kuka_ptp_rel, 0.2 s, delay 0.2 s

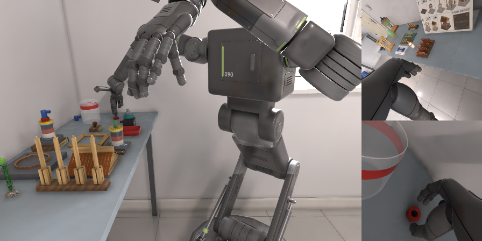R joints 14 106 -76 79 75 -42 119, 95 -799 37, 0 -1 -100, -47 -88 1, 46, tips 15 16 124, 24 76 126, 6 77 126, -10 40 66, -22 39 59. L joints 86 21 -52 91 49 -106 51, 549 91 352, 0 0 -100, -100 0 0, 96, tips 15 12 123, 21 -106 124, 4 -106 125, -13 -107 122, -28 -104 102. Torso joints 310. Base. Camera 837 397 419, -71 -64 -31, -66 75 -3

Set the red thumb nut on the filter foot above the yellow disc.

R: PTP_REL {A1 -0.09, A2 -0.67, A3 -0.08, A4 -0.56, A5 -0.29, A6 0.16, A7 0.24}
R: GRIP(30.6)
R: SET_thumb({thumb_x 0.1, thumb_y 2.4, thumb_z 0.0})
R: SET_index({index_x 0.0, index_y -4.4, index_z 0.0})
R: SET_middle({middle_x 0.0, middle_y -4.2, middle_z 0.0})
